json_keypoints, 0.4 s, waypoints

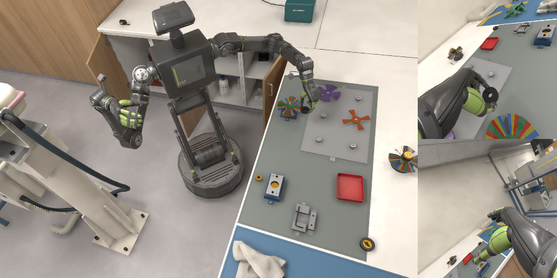R 416 -272 503, 40 89 -22, 89 -32 33, 96, tips 15 -12 123, 21 106 124, 4 106 125, -13 107 122, -28 104 102. L 448 469 118, 4 -26 -97, -99 -17 0, 24, tips 16 -19 124, 15 -71 125, 6 -45 63, -10 -43 56, -22 -41 51. Base. Camera 1255 -221 1280, -60 12 -79, 39 91 -15
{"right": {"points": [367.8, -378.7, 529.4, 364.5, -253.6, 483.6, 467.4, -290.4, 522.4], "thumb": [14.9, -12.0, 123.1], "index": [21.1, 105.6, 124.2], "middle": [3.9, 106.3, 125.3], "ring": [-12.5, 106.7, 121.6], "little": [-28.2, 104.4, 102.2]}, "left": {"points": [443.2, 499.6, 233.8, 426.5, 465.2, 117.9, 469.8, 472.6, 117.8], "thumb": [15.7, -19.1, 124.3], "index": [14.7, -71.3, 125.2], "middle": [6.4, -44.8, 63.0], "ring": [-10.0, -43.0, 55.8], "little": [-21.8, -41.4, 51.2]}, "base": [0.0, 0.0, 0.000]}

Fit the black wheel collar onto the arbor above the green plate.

{"right": {"points": [367.6, -378.7, 529.5, 364.4, -253.6, 483.6, 467.3, -290.5, 522.5]}, "left": {"points": [427.8, 493.7, 230.9, 404.5, 467.8, 115.2, 432.3, 460.0, 114.9], "thumb": [16.9, -41.0, 119.4], "index": [18.3, -50.7, 120.0], "middle": [6.4, -44.8, 62.9], "ring": [-10.3, -42.5, 55.9], "little": [-21.3, -41.0, 51.6]}}
